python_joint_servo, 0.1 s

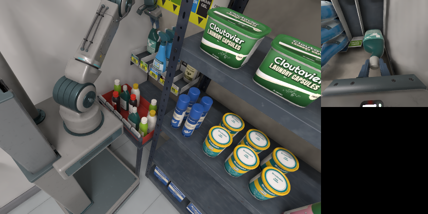R joints -17 47 7 55 -18 58 33, 763 215 523, 40 -4 -92, 9 100 -1, 27. Torso joints 598. Base. Camera -127 -469 1000, 58 34 -75, 63 -77 14
arm.servo_j([-0.295, 0.817, 0.119, 0.959, -0.316, 1.014, 0.571])
arm.gripper.move(0.027)
torso.move(0.598)
base.move(0.000, 0.000, 0.000)

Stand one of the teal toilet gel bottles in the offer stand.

arm.servo_j([-0.296, 0.826, 0.116, 0.968, -0.318, 0.996, 0.575])
arm.gripper.move(0.017)
